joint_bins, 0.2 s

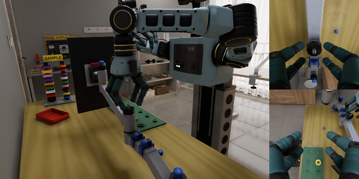R joints 107 34 -68 104 123 -76 76, 379 35 1158, -3 65 -76, 100 4 0, 48, tips 19 -32 131, 19 32 131, -19 32 131, -19 -32 131. L joints 115 32 -111 66 -68 93 -149, 574 225 1005, 0 0 -100, -100 0 0, 35, tips 18 26 131, 19 -26 131, -19 -26 131, -19 26 131. Torso joints 616. Base. Camera 794 665 1180, -47 -84 -27, -87 49 -4

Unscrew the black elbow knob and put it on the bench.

128 128 128 128 128 128 128 111 128 128 128 128 128 128 128 128 128 128 128 128 126 129 127 132 125 124 132 82 128 128 128 128 128 128 128 128 128 128 128 128 128 128 128 128
